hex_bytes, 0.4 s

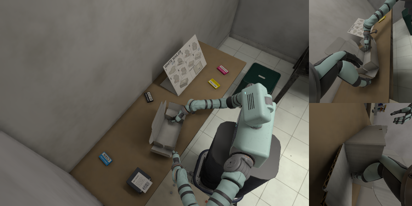R 38 1516 767, -68 69 26, -42 -8 -90, 0, tips 13 35 104, 18 45 105, 3 47 105. L 46 1403 430, -9 96 26, 11 27 -96, 45, tips 13 -11 104, 17 -68 105, 3 -68 105. Base. Camera 1542, -5 86 52, 100 6 0

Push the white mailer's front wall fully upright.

800800800800800800FFF8008008008008008008008008004608159228588757D06F1800800800800800800800800800800800800
